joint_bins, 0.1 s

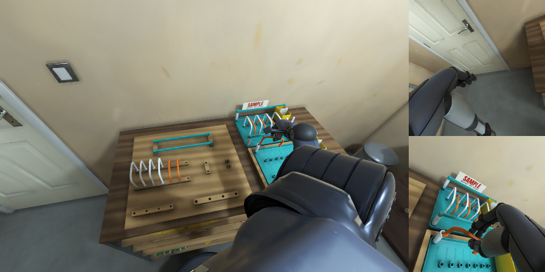R joints -24 14 57 119 23 -67 10, 269 -613 192, 12 -13 -98, 64 -75 18, 5, tips 15 36 125, 24 56 126, 7 56 125, -9 38 63, -21 39 56. L joints 23 61 9 141 67 -107 42, 392 317 430, 0 0 -100, -100 0 0, 96, tips 15 12 123, 21 -106 124, 4 -106 125, -13 -107 122, -28 -104 102. Torso joints 850. Base. Head -41 49. Camera 108 -51 758, 50 -44 -75, -66 -75 0

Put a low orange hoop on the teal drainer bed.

139 125 133 126 101 117 148 0 128 128 128 128 128 128 128 128 128 128 128 128 128 128 128 128 128 128 128 128 128 128 255 128 128 128 128 128 128 128 128 128 128 128 128 128 128 128 128 128 128 128 128 128
